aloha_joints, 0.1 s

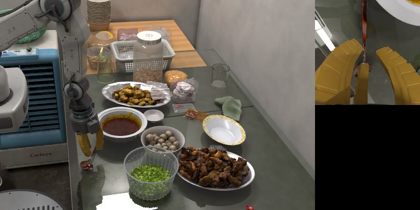R joints 24 50 131 -11 70, 377 -142 39, 14 -6 -99, 99 -7 15, 27. Torso joints 510. Camera 318 -1174 897, 22 81 -55, 97 -23 5
[0.420, 0.881, 2.293, -0.188, 1.224, 0.27, 0.510]

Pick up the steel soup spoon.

[0.385, 0.890, 2.209, -0.008, 1.396, 0.25, 0.510]
